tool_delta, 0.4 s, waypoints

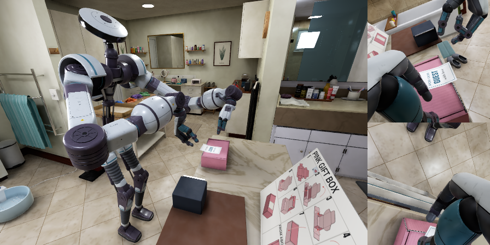R 39 440 794, 71 66 -26, -48 72 51, 16, tips 22 33 153, 23 84 155, 9 55 93. L 212 442 937, -20 98 7, 28 -1 96, 11, tips 21 -36 153, 23 -80 155, 9 -54 92. Base. Camera 585, -1 38 93, 100 3 0

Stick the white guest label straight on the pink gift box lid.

R443548526504503507491t500507499i500492499m500500498 L477461540500499501501t500500500i499499500m500500500 B500500500
